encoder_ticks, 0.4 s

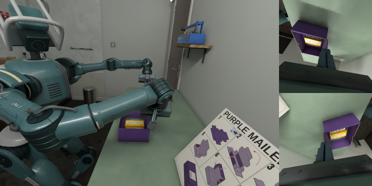R joints 89 34 -74 61 -68 87 -60, 590 -160 167, 0 56 -83, -100 2 2, 2. L joints 95 36 -87 63 -59 81 -61, 586 162 167, 0 -56 -83, 100 3 -2, 2. Torso joints 321. Base. Camera 516 -637 469, 3 93 -36, 100 -1 5
3058,2435,1206,2742,1274,3038,1369,2,3132,2459,1059,2765,1379,2974,1351,2,321,0,0,2048

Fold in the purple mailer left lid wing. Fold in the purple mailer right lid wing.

3057,2574,1175,3052,1156,2847,1796,0,3177,2589,1002,3067,1238,2764,1782,0,321,0,0,2048
